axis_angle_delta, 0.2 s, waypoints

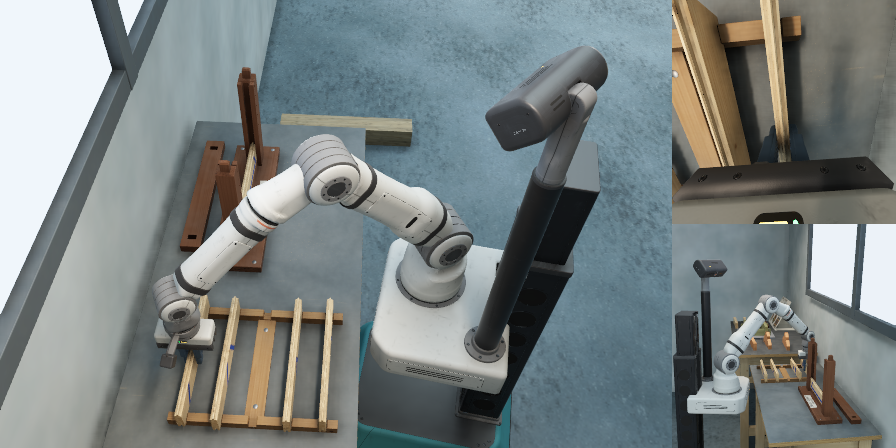R 525 326 35, 0 0 -100, 99 17 0, 13. Base. Camera 109 902 1242, 13 -63 -76, -98 -21 1

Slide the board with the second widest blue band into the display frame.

position: 0.0 0.0 1.0; gripper: 0.1
base: 0.0 0.0 0.0
